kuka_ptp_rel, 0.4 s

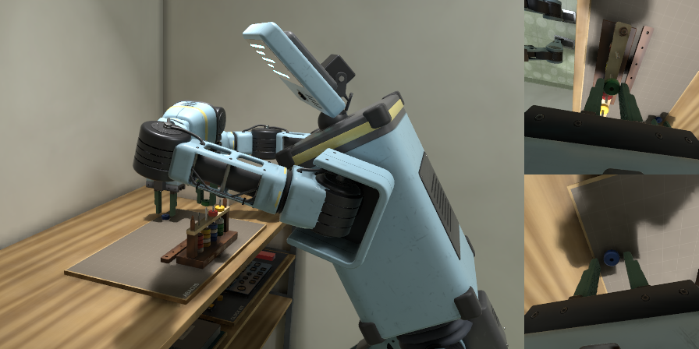R joints 117 16 -88 53 86 -89 -53, 665 -158 39, 0 0 -100, -100 1 0, 38. L joints 135 18 -90 104 104 -91 -4, 442 20 162, 1 0 -100, 100 -1 1, 24. Torso joints 346. Base. Camera -96 1140 573, 32 -91 -26, -94 -34 5

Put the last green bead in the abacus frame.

R: PTP_REL {A1 -0.82, A2 -0.24, A3 -0.06, A4 -0.36, A5 -0.45, A6 0.72, A7 -0.11}
L: PTP_REL {A1 -2.83, A2 0.12, A3 -1.77, A4 1.35, A5 -3.26, A6 2.10, A7 0.85}
L: GRIP(0.0)
